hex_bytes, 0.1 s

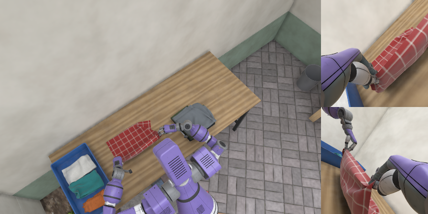R -79 1809 625, -65 75 -9, -75 -66 -9, 0, tips 14 58 117, 23 55 126, 5 59 128, -13 48 122. L -379 1801 400, -5 100 7, 29 8 -95, 0, tips 15 -47 124, 22 -54 127, 3 -46 125, -13 -47 122. Base. Camera 1983, -4 90 43, 100 5 0

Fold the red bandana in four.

8117F47FF800800800FFF8008008008008008008008008008008008008088178077F48057FFFFF800800800800800800800800800800800800800800800
